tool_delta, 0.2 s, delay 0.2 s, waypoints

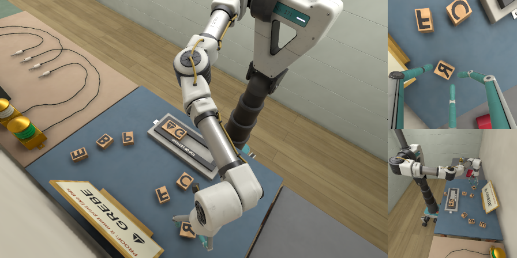R 97 722 120, 1 100 1, 98 -1 -17, 59, tips 0 -65 200, 19 11 199, -18 11 199. Base. Camera 779, 9 81 57, 99 -11 0

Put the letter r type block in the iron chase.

R497500508500499500501t500500500i499500500m500500500 B500500500
